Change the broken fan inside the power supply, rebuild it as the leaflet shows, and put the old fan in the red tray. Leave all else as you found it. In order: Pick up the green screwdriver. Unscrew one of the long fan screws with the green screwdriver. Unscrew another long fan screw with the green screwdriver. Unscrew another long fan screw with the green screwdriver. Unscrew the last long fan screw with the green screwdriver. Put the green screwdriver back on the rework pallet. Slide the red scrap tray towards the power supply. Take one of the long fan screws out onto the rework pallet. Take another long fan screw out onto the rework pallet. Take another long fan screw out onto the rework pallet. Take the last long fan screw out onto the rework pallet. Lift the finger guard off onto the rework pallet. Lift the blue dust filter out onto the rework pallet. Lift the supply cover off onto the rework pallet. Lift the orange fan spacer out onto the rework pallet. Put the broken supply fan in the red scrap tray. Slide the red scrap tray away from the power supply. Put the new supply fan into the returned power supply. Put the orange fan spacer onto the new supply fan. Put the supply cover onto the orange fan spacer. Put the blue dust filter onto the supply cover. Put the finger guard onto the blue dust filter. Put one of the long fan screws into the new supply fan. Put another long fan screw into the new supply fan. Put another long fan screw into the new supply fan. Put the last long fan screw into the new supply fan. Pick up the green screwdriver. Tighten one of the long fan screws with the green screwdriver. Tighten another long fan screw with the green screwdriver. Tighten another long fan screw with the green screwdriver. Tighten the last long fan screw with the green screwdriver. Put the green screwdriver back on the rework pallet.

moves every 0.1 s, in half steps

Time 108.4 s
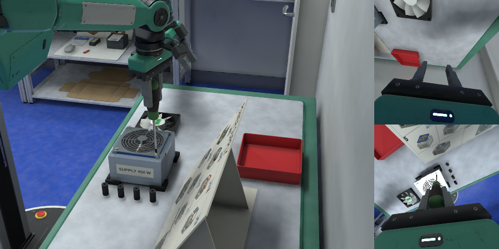C531 R480633502500600500448500414029e414554441 L505647591555582483530500595050e469593693

R496504498498392499500
R496504498498390499500e506526492
R498504499500392500500
R498504499500392500500
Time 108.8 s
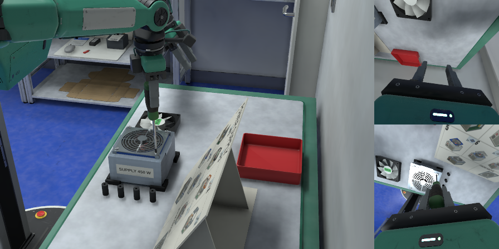C531 R480633502500600500536500407029e414559439 L505647591555582483530500595050e469593693

R498504499500390500500e505520494
R498504499500392500500
R498504499500390500500
R498504499500390500500e506522496
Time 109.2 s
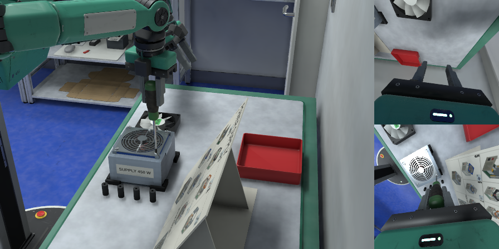C531 R480633502500600500593500463029e415564437 L505647591555582483530500595050e469593693

R498504499500392500500
R497504501498392499500
R497504501498392499500e507518499
R498504499500392500500
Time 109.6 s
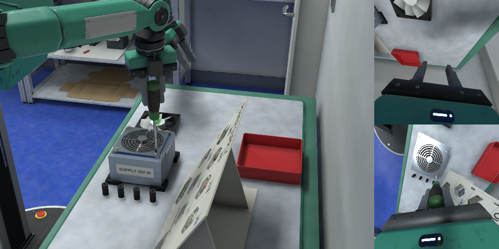C531 R480633502500600500591500543029e415567437 L505647591555582483530500595050e469593693

R498504499500390500500
R497504501500390500500e505516498
R497504501500390500500
R497504501500392500500
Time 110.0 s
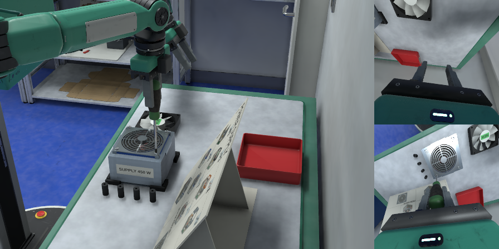C531 R480633502500600500530500595029e416570436 L505647591555582483530500595050e469593693

R497504501500398500500e506516501
R497504501500436500500
R497504501500476500500
hold
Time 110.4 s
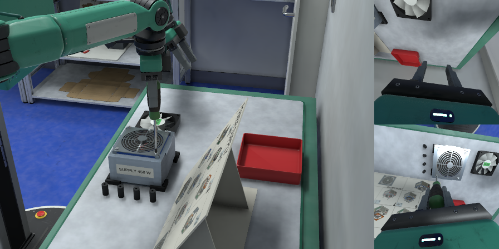C531 R480633502500600500492500600029e416572435 L505647591555582483530500595050e469593693

hold
R498496499
R498490499500508500500
R498490499500546500500
R497494501502586501500
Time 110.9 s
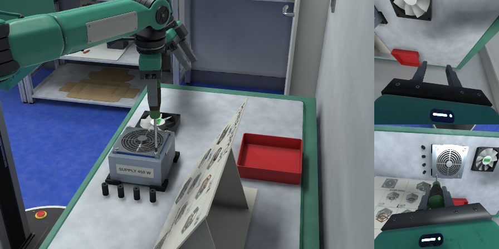C531 R481632502500600500508500600029e416571436 L505647591555582483530500595050e469593693

R496496500502602501500e500486504
R496498498500604500500
R498498499501608498500
R498498499501608498500e499482506
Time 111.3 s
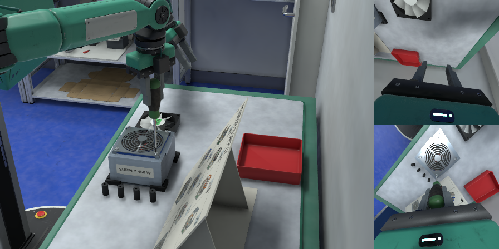C531 R481632502500600500577500564029e415568436 L505647591555582483530500595050e469593693

R496496498502606501500
R496496500502606501500
R496498500500608500500e501486507
R496500500500608500500
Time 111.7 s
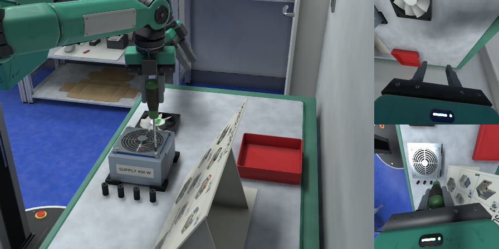C531 R480632502500600500600500498029e415564437 L505647591555582483530500595050e469593693

R497498503501606498500e499482506
R497498501501606498500
R497496501502608501500e500480509
R497498501502608501500
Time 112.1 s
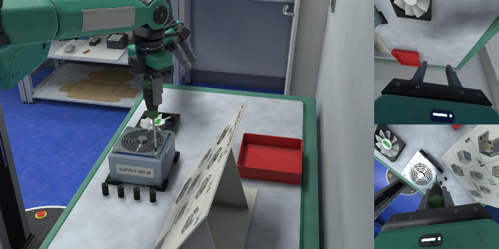C531 R480632502500600501559500419029e414560438 L505647591555582483530500595050e469593693

R497498501500608500500
R497498501500606500500e501478512
R497498501500608500500
R497496503500608500500
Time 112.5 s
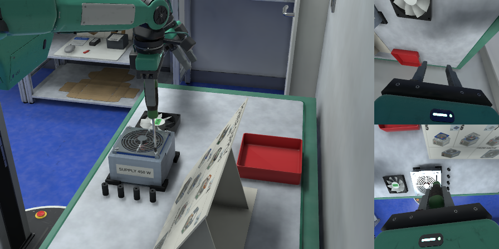C531 R480632502500600500480500402029e414555440 L505647591555582483530500595050e469593693

R497498503502606501500e501478513
R499498502502606501500
R500498500500608500500
R497498501500606500500e503474519
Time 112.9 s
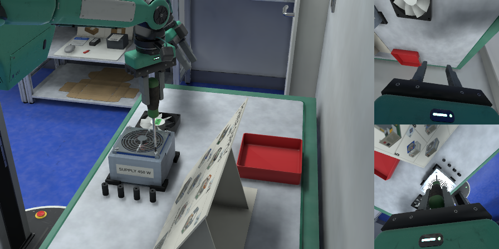C531 R480632503500600500415500448029e413550443 L505647591555582483530500595050e469593693

R497498501500606500500e502486510
R500498500500600500500e505502502
R500504500500562500500
R498508499500514500500
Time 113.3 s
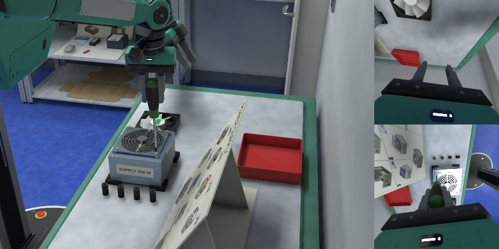C531 R480632503500600500400500509029e413548445 L505647591555582483530500595050e469593693

R496506500500458500500
R496504500500412500500
R496504498500396500500
R496504498500392500500e506528487
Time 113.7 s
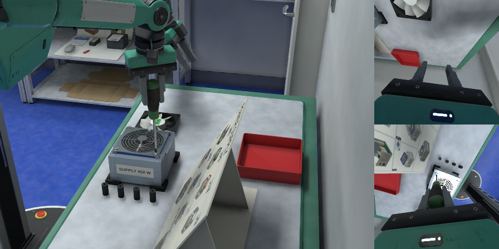C531 R480633503500600500405500470029e414553442 L505647591555582483530500595050e469593693

R496504498500392500500
R496504498500390500500
R496504498500390500500
R498504499500392500500e505522494
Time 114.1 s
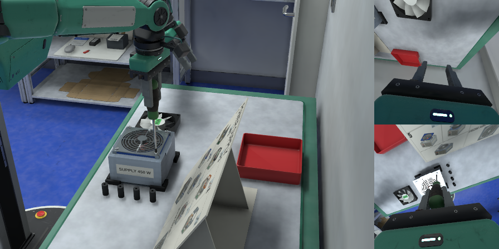C531 R480633502500600500466500406029e414558439 L505647591555582483530500595050e469593693

R498504499500392500500
R498504499500392500500
R498504499500392500500e505522494
R498504499500390500500
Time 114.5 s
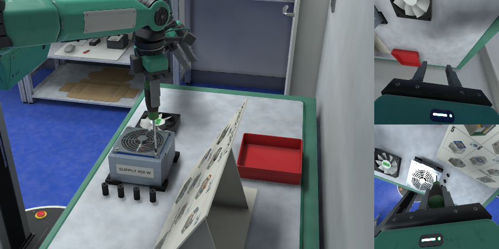C531 R480633502500600500546500411029e415562438 L505647591555582483530500595050e469593693

R498504499500392500500
R498504499500392500500e502518495
R498504499500392500500
R498504499500392500500
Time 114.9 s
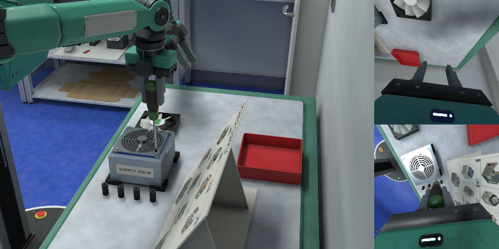C531 R480633502500600500593500464029e415566437 L505647591555582483530500595050e469593693

R498504499500392500500
R498504499500392500500e503516497
R497504501500392500500
R497504501500392500500
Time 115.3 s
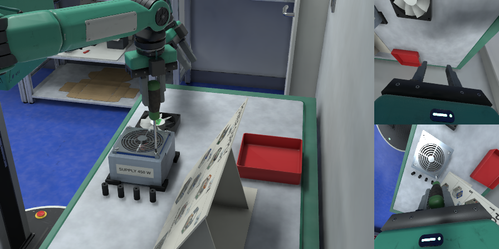C531 R481633502500600500591500542029e416569436 L505647591555582483530500595050e469594693

R497504501500390500500e505516498
R497504501500390500500
R497504501500392500500
R497504501500398500500e504514500
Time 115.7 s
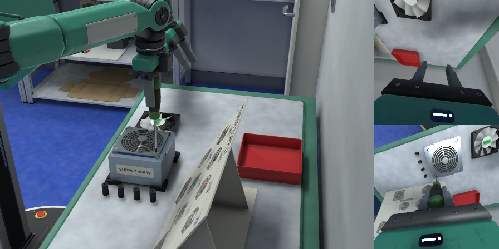C531 R481633503500600500521500598029e416572435 L505647591555582483530500595050e469593693

R498504499500436500500
R497504501500478500500
hold
hold
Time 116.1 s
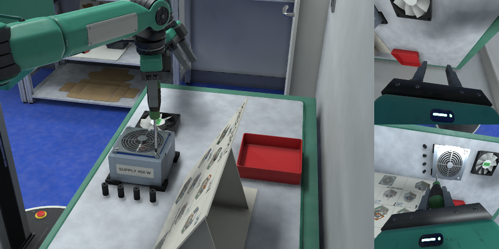C531 R481633503500600500493500600029e416573435 L505647591555582483530500595050e469593693

R498496499
R498490499502506501500
R498490499502544501500
R496494498500586500500
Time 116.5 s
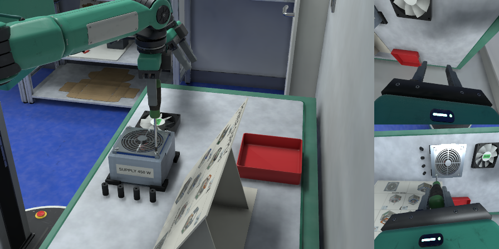C531 R481632502500600500516500599029e416572435 L505647591555582483530500595050e469593693

R496496498500604500500e500486504
R497498501501606498500
R498498499501608498500
R496498498502608501500e498486504
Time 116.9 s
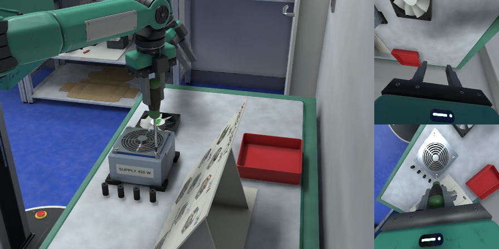C531 R481632502500600500583500555029e416570436 L505647591555582483530500595050e469593693

R496498498502606501500
R496496500500606500500
R496498500500608500500e500486504
R496498500501608498500
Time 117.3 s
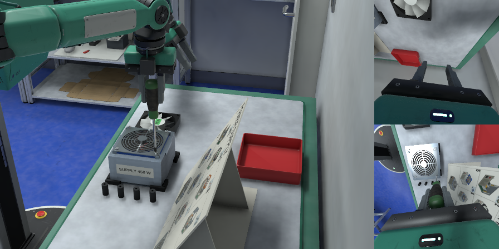C531 R480632502500600500597500477029e415566436 L505647591555582483530500595050e469593693

R497498501501606498500e499480506
R497498501502606501500
R497496501502608501500
R497498501500608500500e500482509
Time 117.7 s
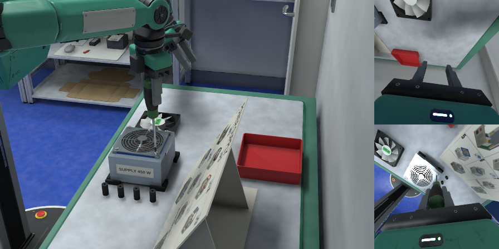C531 R480632502500600501550501413029e414563437 L505647591555582483530500595050e469593693

R497498503500608500500
R497496503500608500500
R497498501500606500500e501478512
R497498501501608498500
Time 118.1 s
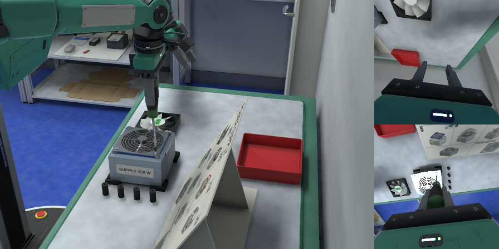C531 R480632502500600500470500405029e414558439 L505647591555582483530500595050e469593693

R497498501502608501500
R497498501502606501500e502478514
R499498502500606500500
R499496502500608500500
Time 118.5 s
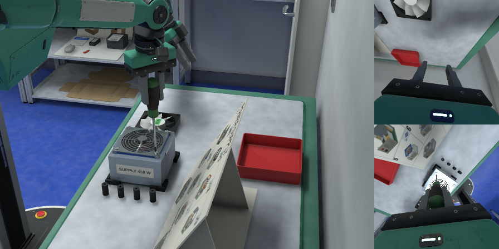C531 R480632503500600500410500457029e413553442 L505647591555582483530500595050e469593693

R499498502500606500500e503476517
R499498502500598500500
R497504501500560500500
R498510499500514500500
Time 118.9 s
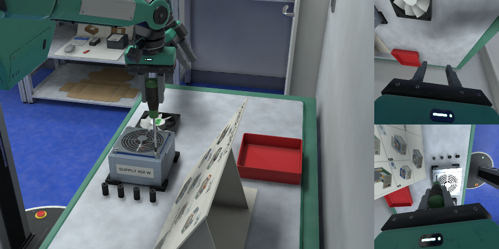C531 R480633503500600500401500512029e413548445 L505647591555582483530500595050e469593693

R498508499500458500500
R496504498500414500500e505524489
R496504498500394500500
R496504498500392500500
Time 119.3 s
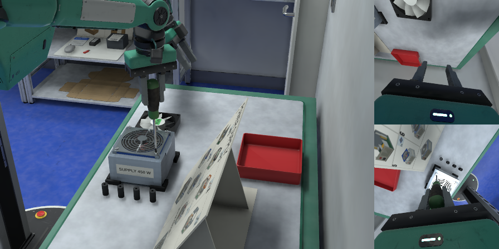C531 R480633503500600500413500451029e414552443 L505647591555582483530500595050e469593693

R496504498500392500500e506528487
R496504498500392500500
R496504498500390500500
R497504497500390500500e504526491
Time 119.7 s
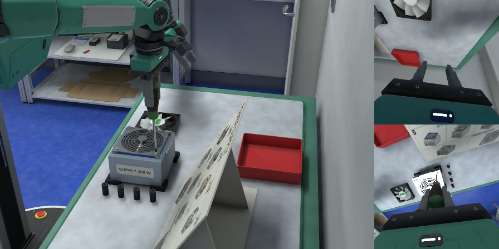C531 R480633502500600500475500403029e414558440 L505647591555582483530500595050e469593693

R498504499500390500500
R498504499500390500500
R498504499500392500500e505522494
R498504499500392500500
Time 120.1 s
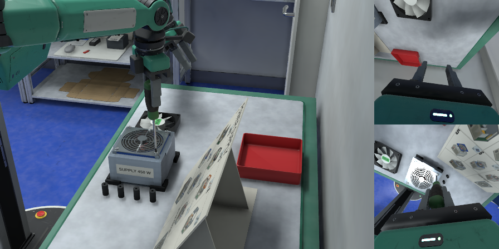C531 R480633502500600500554500416029e415562438 L505647591555582483530500595050e469593693

R498504499500392500500
R498504499500390500500e503522493
R498504499500390500500
R498504499500390500500
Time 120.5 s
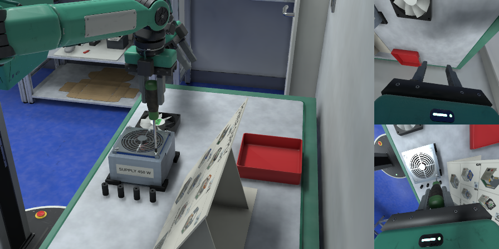C531 R480633502500600500596500472029e415565437 L505647591555582483530500595050e469593693

R498504499500390500500e502518495
R498504499500390500500
R497504501500392500500
R497504501500390500500e505518498
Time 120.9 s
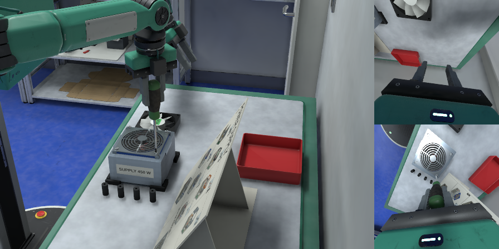C531 R480633502500600500586500552029e416569436 L505647591555582483530500595050e469593693

R497504501500390500500
R497504501500390500500
R497504501500392500500e503516497
R497504501500398500500
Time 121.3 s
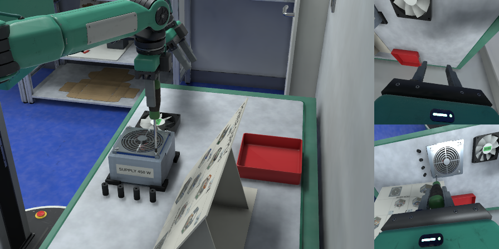C531 R481633503500600500520500598029e416572436 L505647591555582483530500595050e469593693

R497504501500438500500
R498504499500478500500
hold
hold
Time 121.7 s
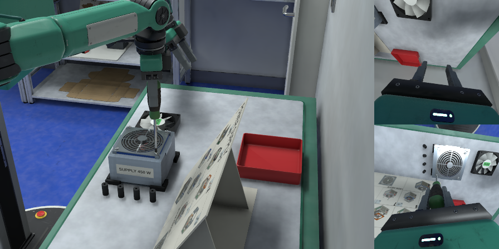C531 R481633503500600500493500600029e416573435 L505647591555582483530500595050e469593693

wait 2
R498496499
R498490499502506501500
R498490499502544501500
R496494498500586500500e500486504
